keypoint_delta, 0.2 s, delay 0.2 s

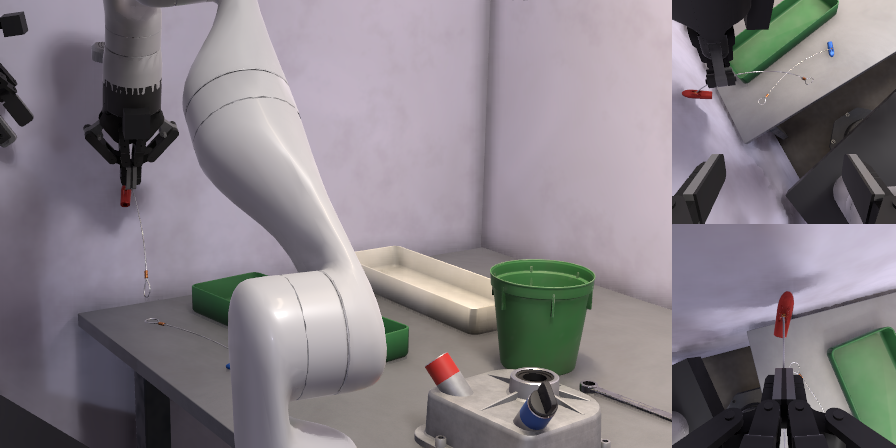R -277 273 1479, -11 92 37, 95 0 30, 0. L -401 197 1375, 55 82 13, 3 14 -99, 85. Camera 488, 0 23 97, 100 -1 0

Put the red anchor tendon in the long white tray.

R516499503500500502500500502
